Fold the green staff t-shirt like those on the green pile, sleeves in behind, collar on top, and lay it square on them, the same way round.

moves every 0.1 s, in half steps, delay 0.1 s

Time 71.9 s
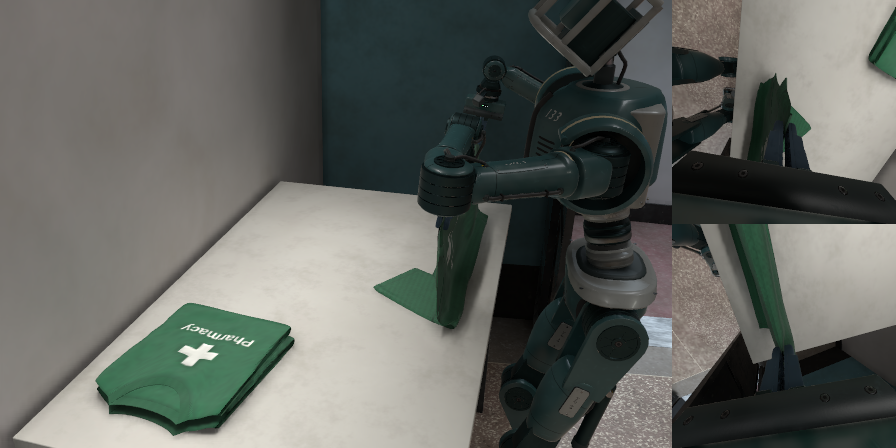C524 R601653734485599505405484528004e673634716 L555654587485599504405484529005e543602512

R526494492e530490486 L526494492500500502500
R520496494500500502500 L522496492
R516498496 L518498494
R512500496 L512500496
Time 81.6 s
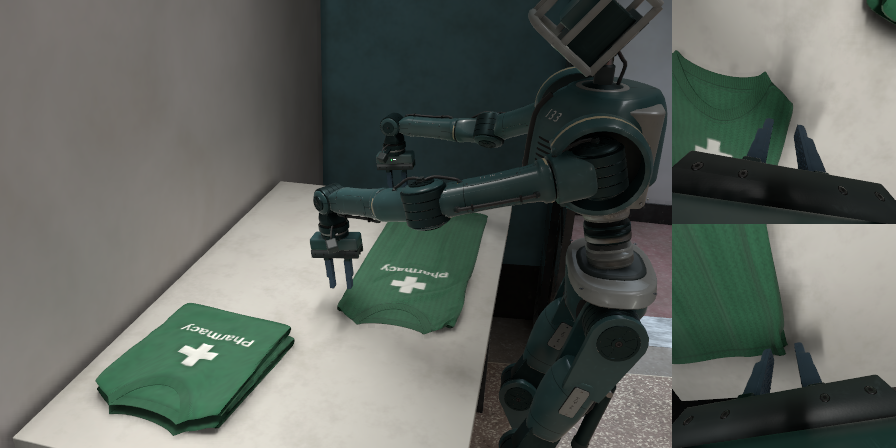C524 R546698751510600497405510529030e606638714 L500699603510599497405510529031e540624549

R498470496502500508506 L500468504502500508506
R500468494502500508500 L504468504504500508500
R502468490502500510507 L508470506504500510507
R504470486502500510500 L512470506502500510500
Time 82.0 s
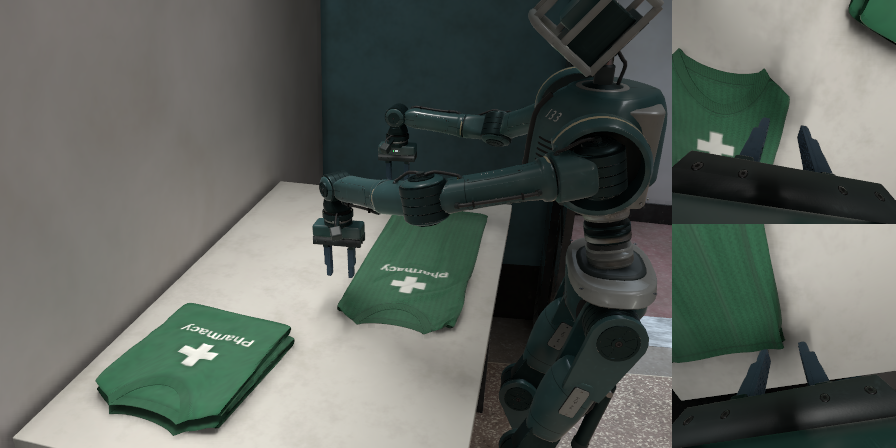C524 R546691750503600500404503529040e612638717 L500691604503600499404503529041e539620544

R508472484502500510506 L516470508502500508506
R508472484502500510500 L516472508502500508500
R508476484502500508500 L516476508504500508500
R506482486502500506500 L514482506502500506500
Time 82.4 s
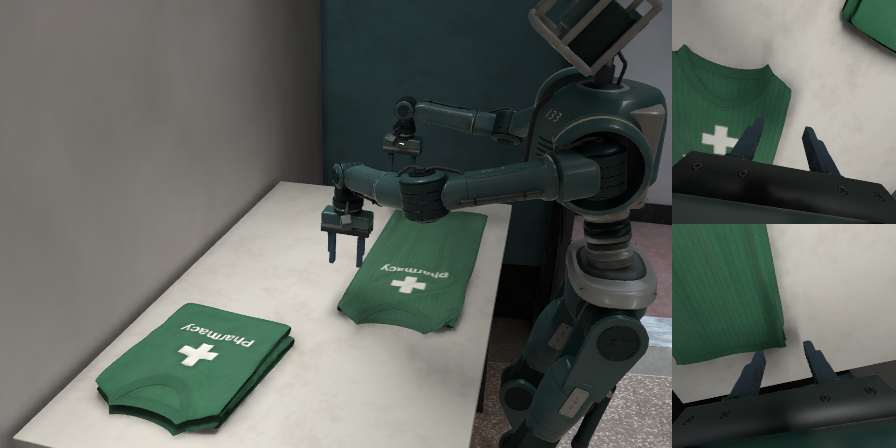C524 R547683746494600502404494529053e622638721 L504684607494600502404494529054e538616539

R504488492 L508488504
R502496496 L504494504500500502500
R502500498498500500503 L502500502
hold
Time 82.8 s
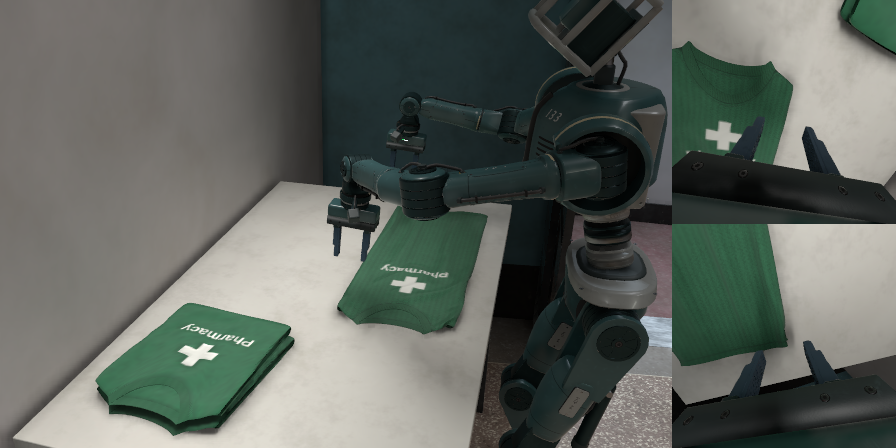C524 R548681745492600503405492529054e624638721 L505682607491600502405491529054e538615538

hold
L500500500
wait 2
R498500498 L500500502500502500500
R496500496500502502500 L502498502500504500503
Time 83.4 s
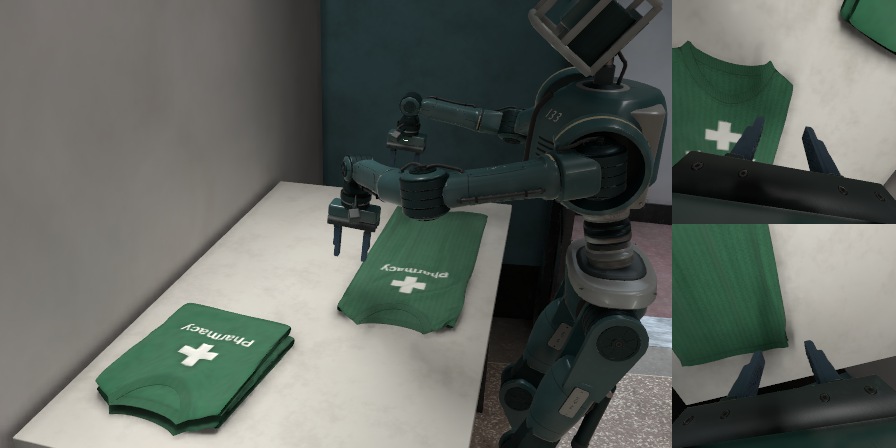C524 R548681744492600502405492529056e624638721 L505682607491600502405491529054e538615538

R494498490500506504500 L504498504500504502500
R490498486498508504500 L506498506498506504500
R486496482496510504500 L508498508496512504500
R484496476496514504500 L510496510496514506500
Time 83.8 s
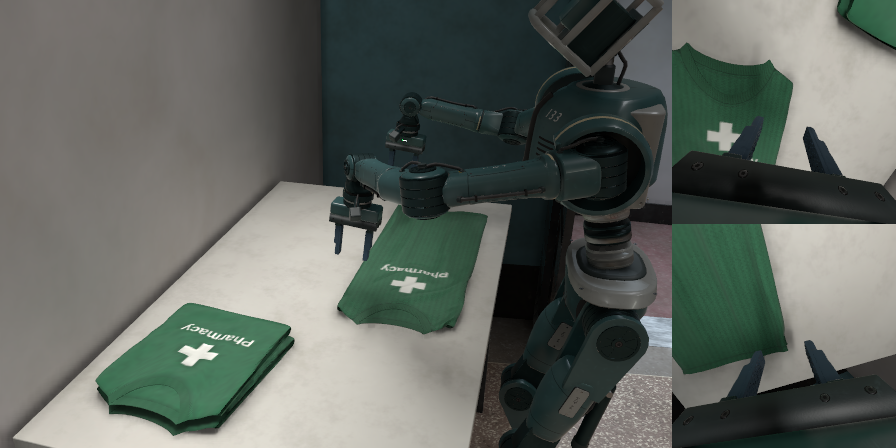C524 R546681742489599501407489535056e624639721 L506681609489599501407490535057e538614539

R482496472496516506500 L512494512496516508500
R480496470496516508503 L514494514496518508503
R477494466496520508500 L514494514496518508500
R475494462494522510500 L514494516496520508500
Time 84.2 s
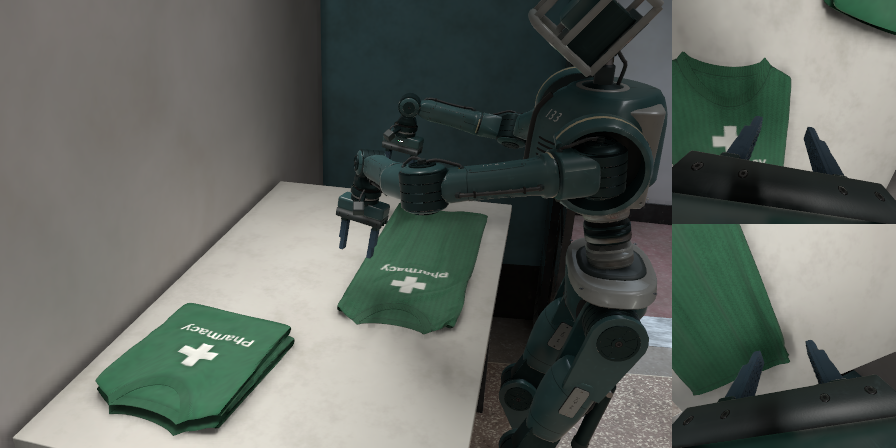C524 R543680736485599500412486545059e623641720 L509680611484599500412486545060e538613540

R473494460494522510500 L516494518494524510500
R471494458494524510503 L518492520494524510503
R469492456494526512500 L518492520494526510500
R469490454494526512500 L520492522494528510500
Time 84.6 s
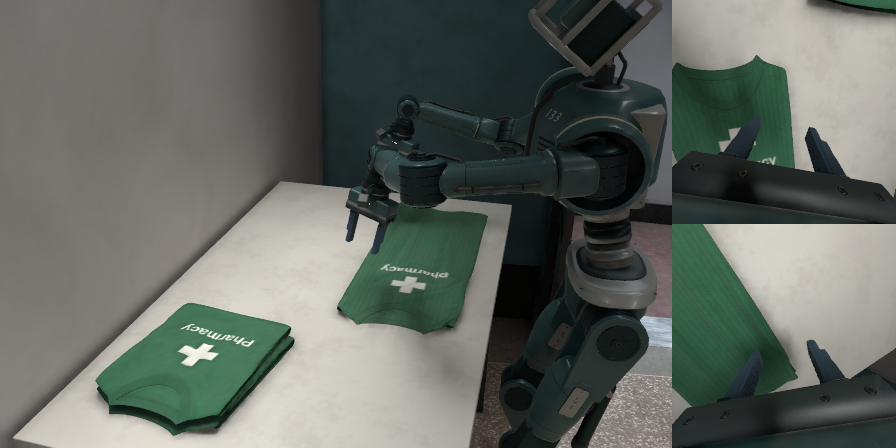C524 R536678727477597499423482561062e621644717 L512679616477597499423482561063e537611543

R467490451492528512500 L520490522492528512500
R465492449492528512504 L522490524492528512503
R465492449492528512500 L522492524492528512500
R465490449492530514500 L522492524494530512500
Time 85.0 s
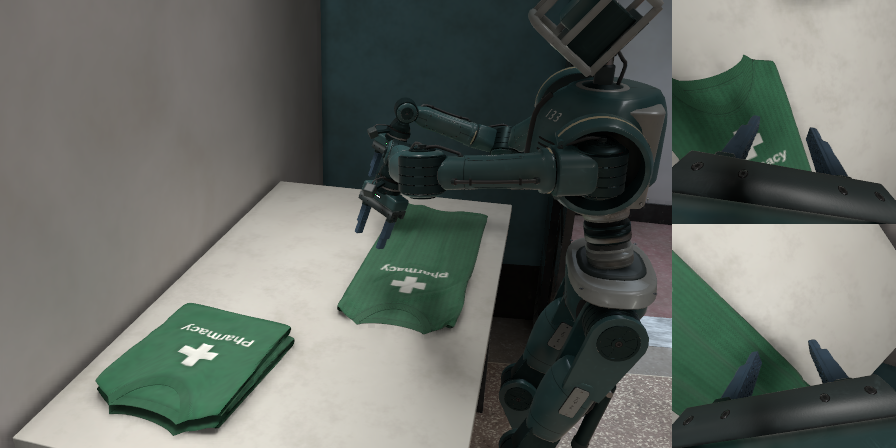C524 R529676716468595500439480577066e618649713 L517677621468595500440480577066e538609548

R465490447492530514500 L522490526494530514500
R465490447492530514503 L522490526492530514504
R463490447492532514500 L524490526492532512500
R463490447492532512500 L522490526492532512500
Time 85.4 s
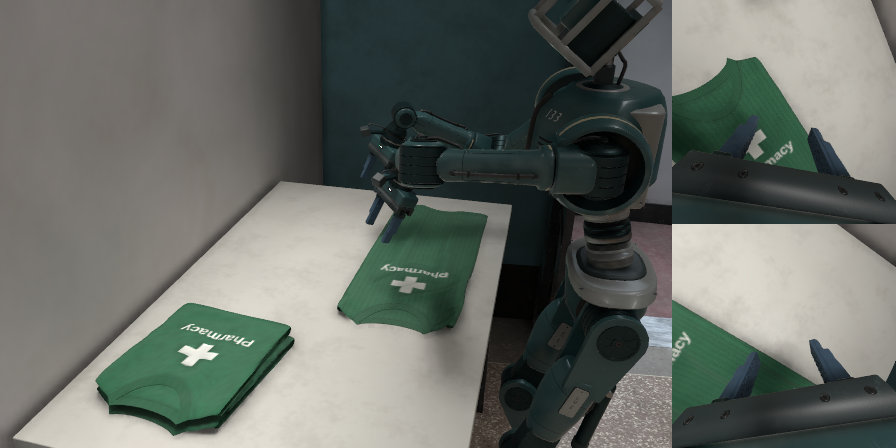C524 R521674705459591503462480590069e613654707 L522674627459591503461480590070e538606553

R463490447492530512500 L522490526492530514500
R465490449492530514504 L522490526494530514504
R467490451494530514500 L524490526494530512500
R467490451494528512500 L524490526492528512500
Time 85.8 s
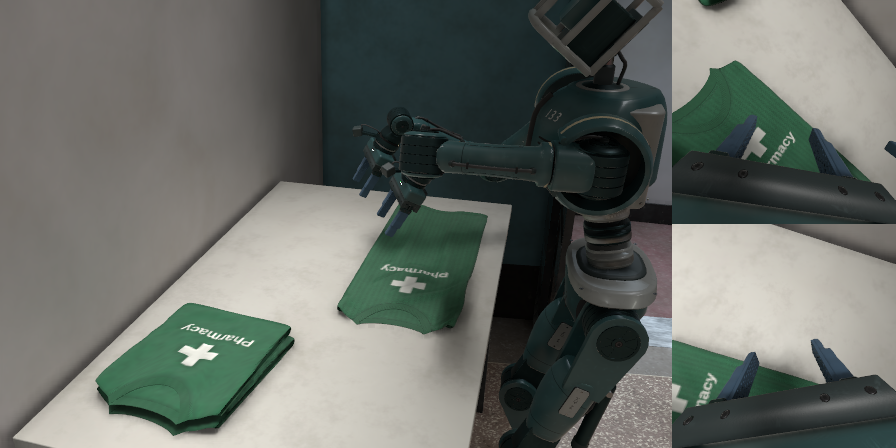C524 R512672692450586509489483598073e606659697 L528672633450586509489483598074e539603559

R467490453492526512500 L522490526492528512500
R469492456492526512503 L520492524494528510503
R471490458494526512500 L518492522494526510500
R473490460494526512500 L520492522494524510500
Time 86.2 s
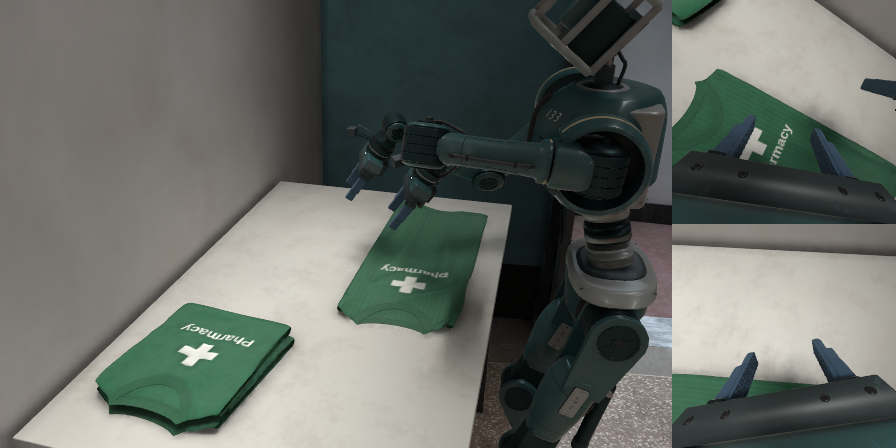C524 R505670682445582515510489599076e599661689 L532670639446583515511489599077e541600563

R475492462494524510500 L518492522494524510500
R477494464494522508500 L518492520494522510500
R478494468496520508500 L516494518496520508500
R478494472496518508503 L514494516496518508503
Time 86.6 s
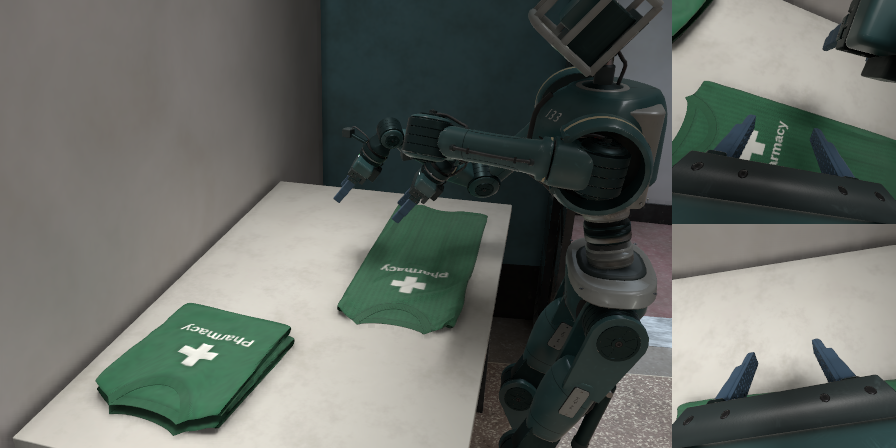C524 R500668674443579521528494596076e594662680 L536668643443579521528495596077e542598567

R482494474496514508500 L512494514496516506500
R486496478496512506500e488496484 L512496512496514504500
R492498488498508504500e492490506 L506498508498508504500
Re496486524 L502498502500502502500
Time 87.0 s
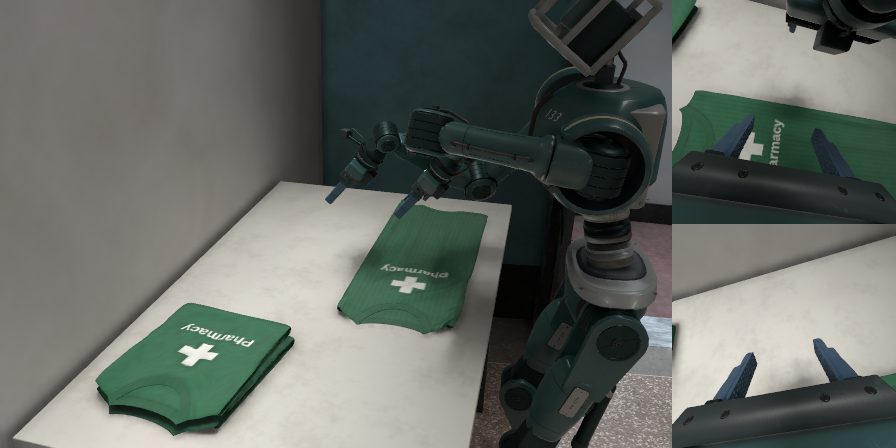C524 R497667670442578525537498593079e592661676 L538667646442578525537498593080e543596569

R500500500e498484530 L500500500
R496500494498502502500e494488514 L502500502500502500500
R492498490498506502500 L504498506498506502500
R494498488498506502500 L506498506498506502500
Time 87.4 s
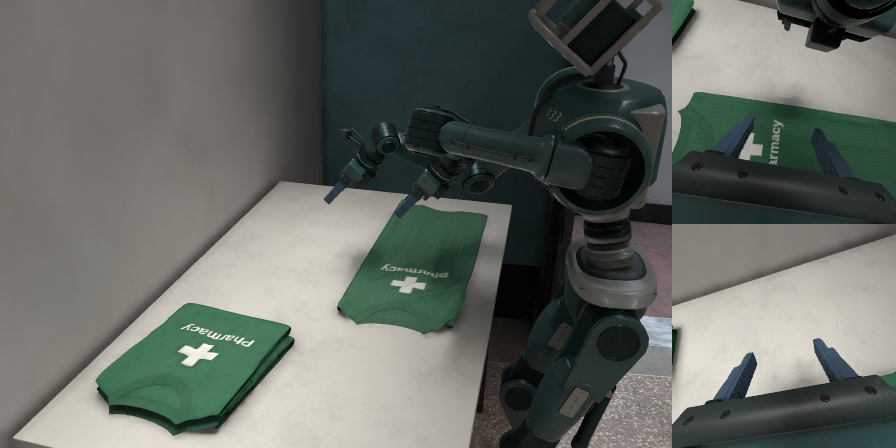C524 R496667669442577526539499592079e591659681 L539667646442577525539499592080e543596569

R496498492 L504498504500504502500
R498500498500502500500
hold
hold
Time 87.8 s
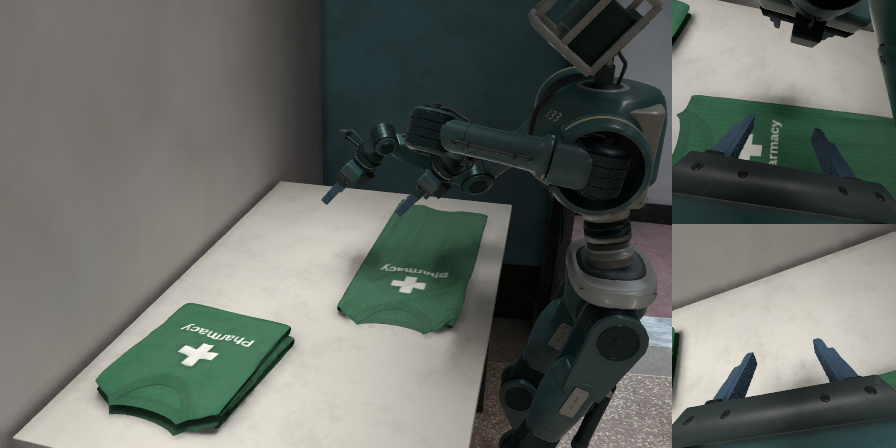C524 R495667668442577527541500591079e589658679 L539667647442577527541500591080e543596570

hold
R500508500e502508502 L500508500e502502502
R500522500e502522502 L500522500e502516502
R500536500e502536500 L500536500e500534500
R500548500e504544500 L500548500e500546502
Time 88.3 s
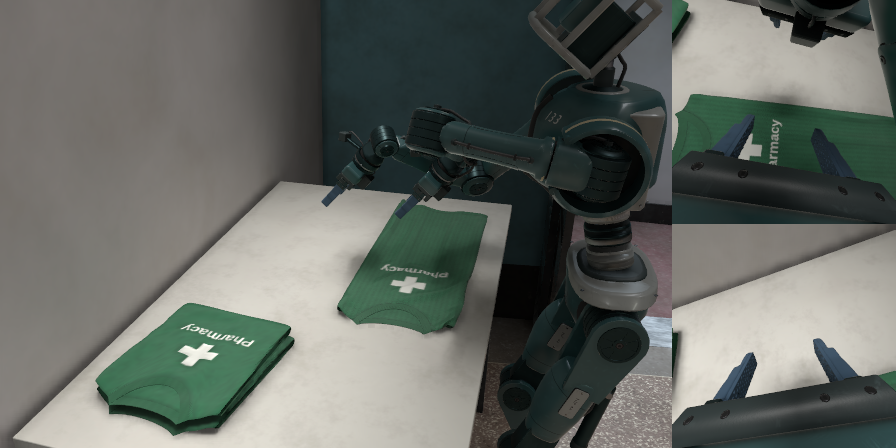C524 R495670667442577527541500591079e590663679 L539670647442577527541500591080e543600570

R500552500e504546500 L500552500e500548502
R500546502e502544500 L500546502e500544502
R500542500e502542500 L500540500e500542500
R500540500e500540500 L500538500e500540500
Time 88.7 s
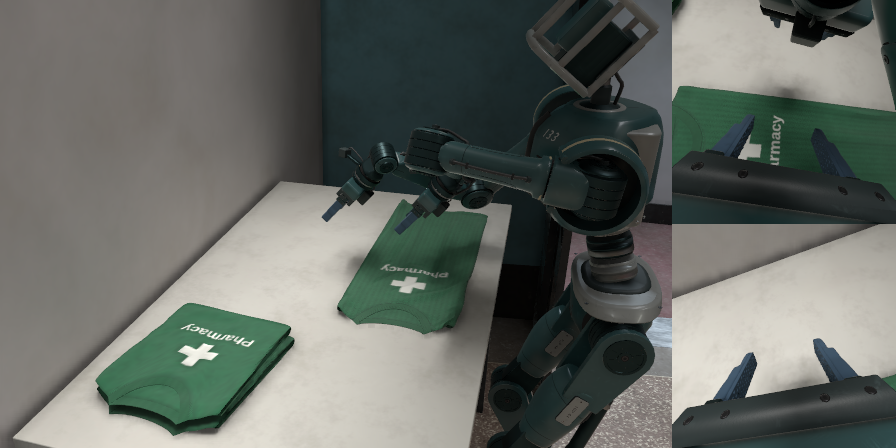C524 R495680668442577527541500591079e590670679 L539680647442577527541500591080e544607570

R500538500e500540500 L500538500e500540500
R500538500e500540500 L500538500e500540500
R500534500e498538500 L500536500e500536498
R500524500e496534502 L500524500e500530498
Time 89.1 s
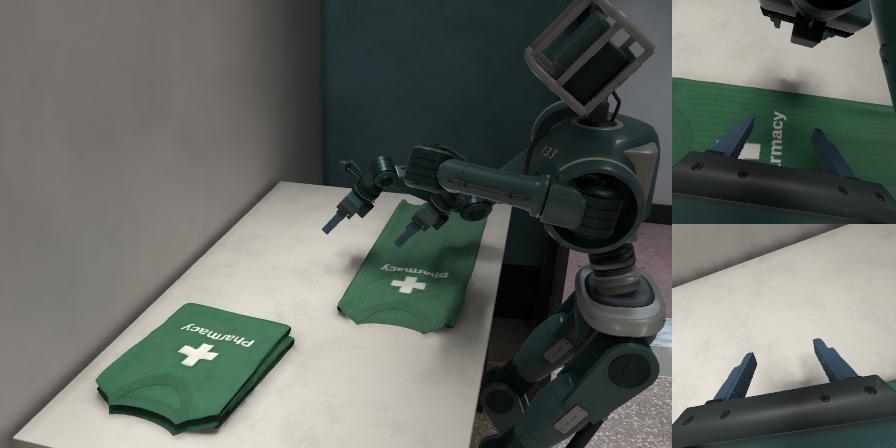C524 R495689668442577527541500591079e590679679 L539689647442577527541500591080e543616570

L500510500
hold
R500500500
L500502500
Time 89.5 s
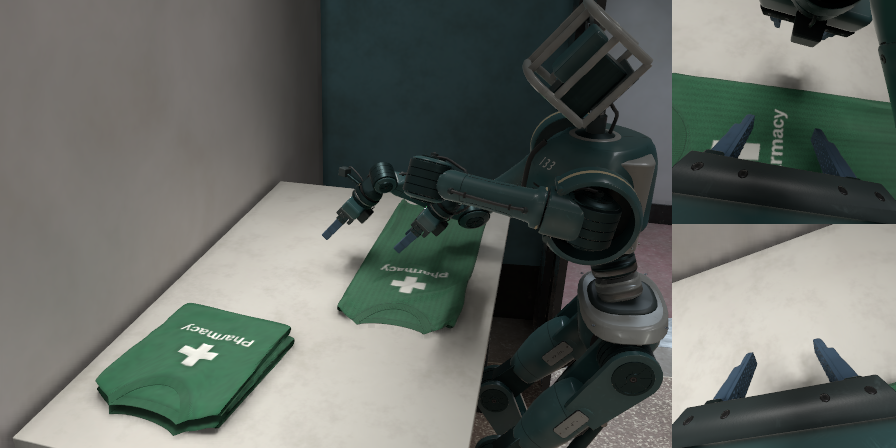C524 R495691668442577527541500591079e589683679 L539692647442577527541500591080e543620570

hold
hold
B495496503
B486489507
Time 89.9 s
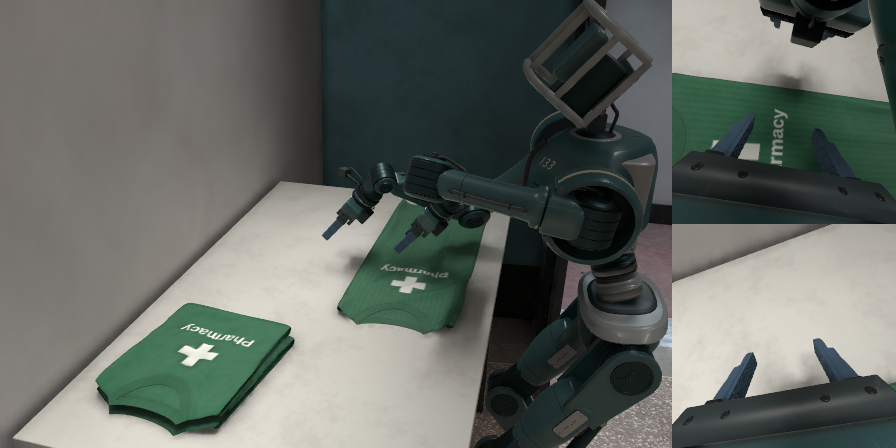C524 R495692668442577527541500591079e589683679 L539692647442577527541500591080e543620570

R502498500 B477482511
B469476514
B463471518
B460468520
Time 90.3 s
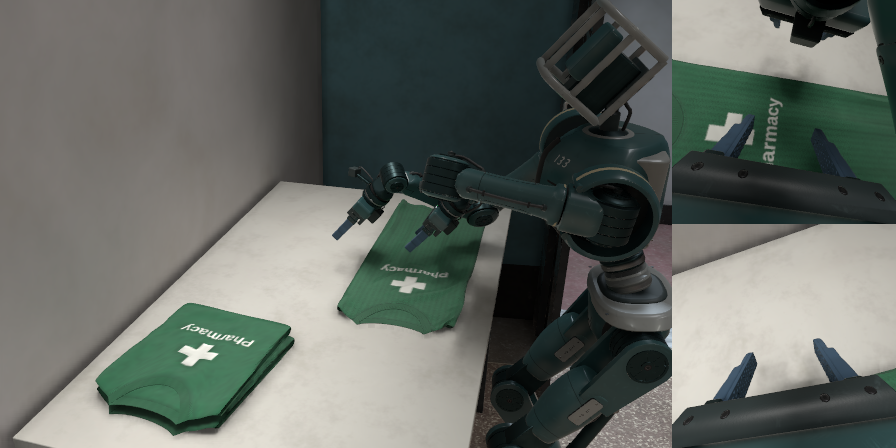C524 R503692668441577525539500592079e597683682 L548692649441577525538500592080e555620572

B458467520
B459467520
B462469519
B467473516
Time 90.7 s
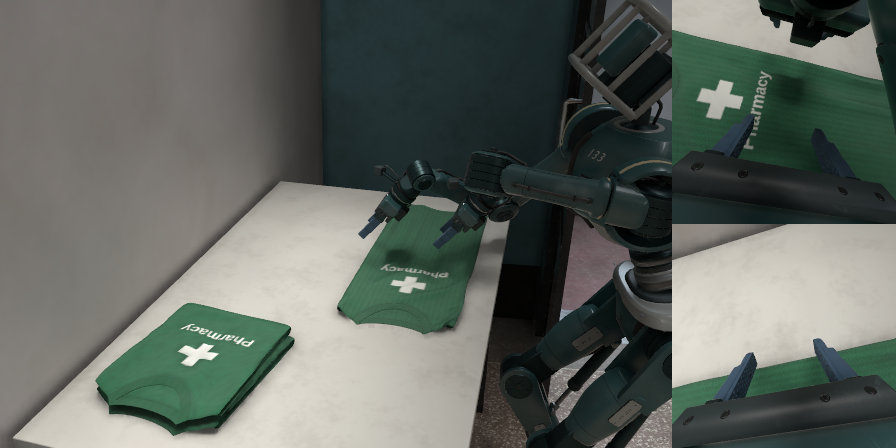C524 R520692670440577521533500594079e613683690 L566692654439577521532500595080e577620577

B473479513
B481485509
B490492505
hold
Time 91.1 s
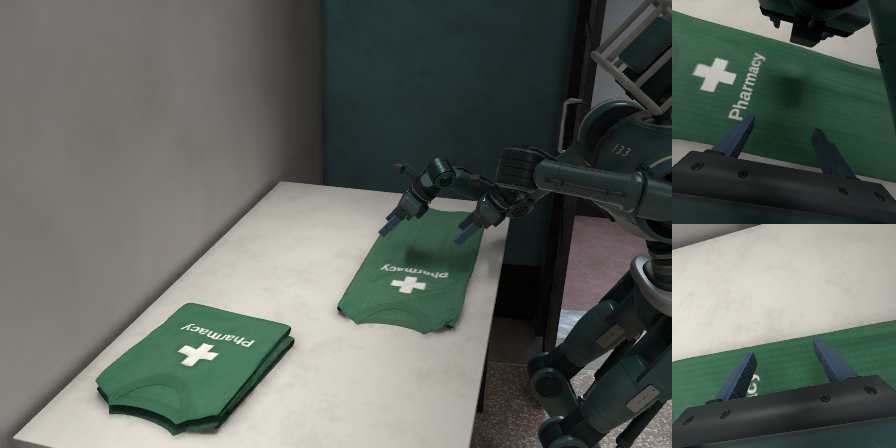C524 R531692672439577519529500596079e623683696 L578692658438577518528500596080e592620582

R498502500500500500500
hold
hold
hold
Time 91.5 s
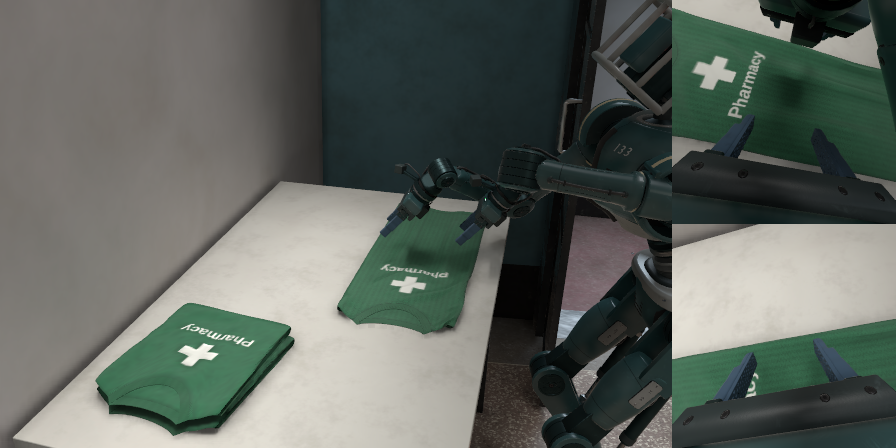C524 R531692672439577518529500596079e623683696 L578692658438577518528500596080e592620582

hold
hold
Re494484524
Re487468546
Re485458552
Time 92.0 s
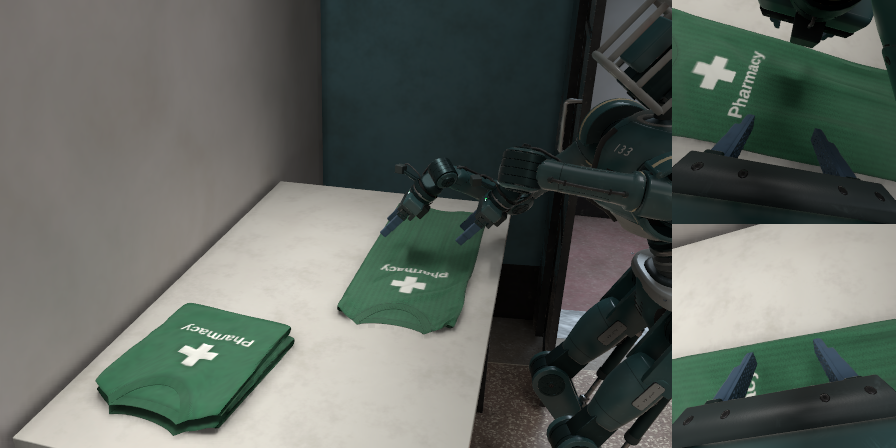C524 R531692672438576519529500596079e622680701 L578692658438577518528500596080e593620582

Re485456548
R502502500e485454544
Re485450540
Re485448536
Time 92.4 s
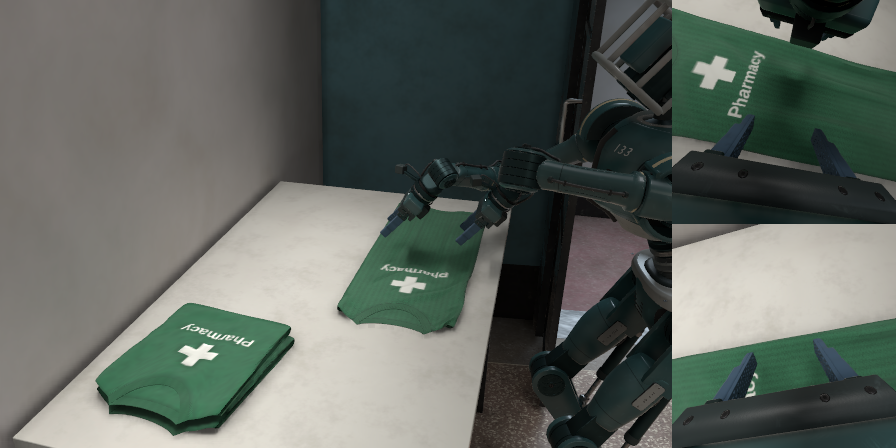C524 R531692672438576519529500596079e620673709 L578692658438577518528500596080e593620582

Re488450530
R500502502e492464520
hold
hold
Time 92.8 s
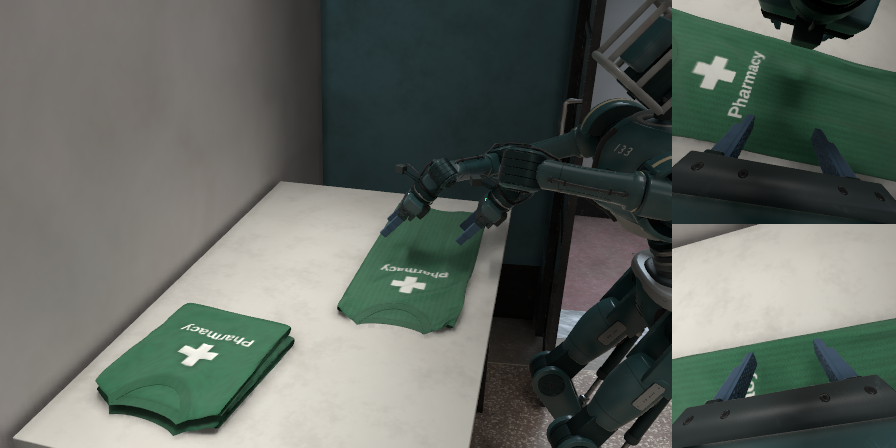C524 R531692672438576519529500596079e617662715 L578692658438577518528500596080e593620582

hold
R500502498 L500502500
R500504500 L500504500
R502508500 L502508500
R502512502 L502512502
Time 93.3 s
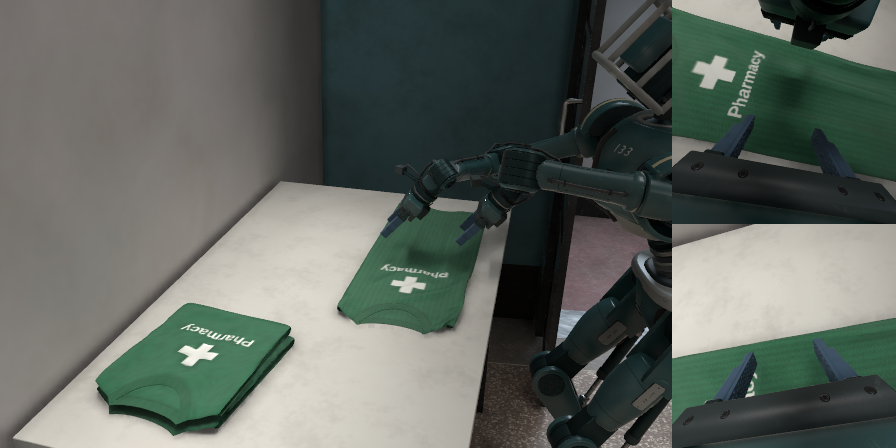C524 R531693672438576518529500596079e617663716 L578692658438577518528500596080e593621582

R502516502 L502518502
R502520502 L502520502
R502522502 L504522502
R504524502 L504524502
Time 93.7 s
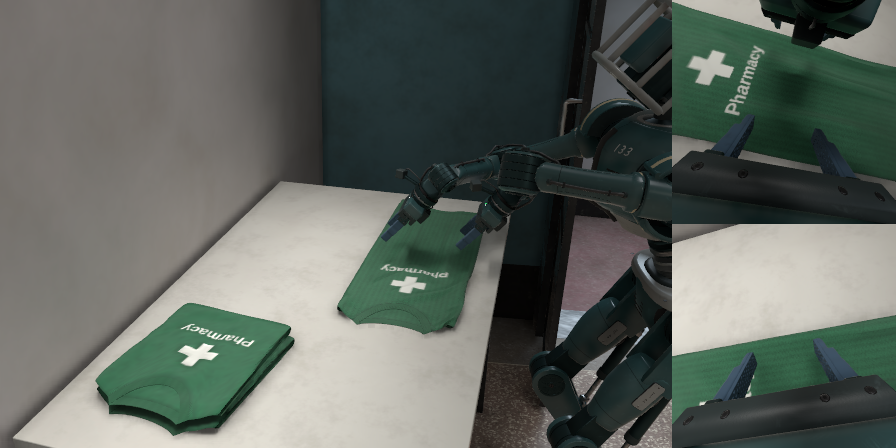C524 R532696673438576519529500596079e618664716 L578696659438577518528500596080e593623584

R504526502 L504524502
R504526502 L504524502
R504526502 L504526502
R502526502 L504526502
